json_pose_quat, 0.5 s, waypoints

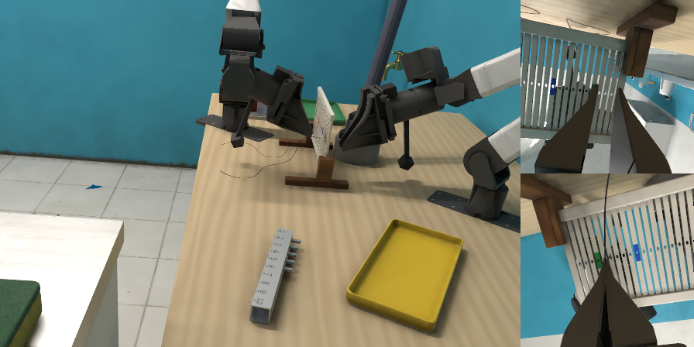R 170 -38 890, -53 77 -36, -83 -55 4, 0. L 141 38 879, 62 -69 -36, 75 67 1, 18. Camera 1064 450 1249, -76 -50 -41, -58 81 9
{"right": {"position": [0.170, -0.038, 0.890], "rotation": [0.256, -0.721, 0.399, 0.506], "gripper": 0.000}, "left": {"position": [0.141, 0.038, 0.879], "rotation": [0.519, 0.340, 0.751, -0.227], "gripper": 0.018}}

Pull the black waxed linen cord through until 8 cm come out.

{"right": {"position": [0.178, -0.029, 0.889], "rotation": [0.285, -0.710, 0.416, 0.492]}, "left": {"position": [0.145, 0.020, 0.884], "rotation": [0.513, 0.369, 0.733, -0.253]}}
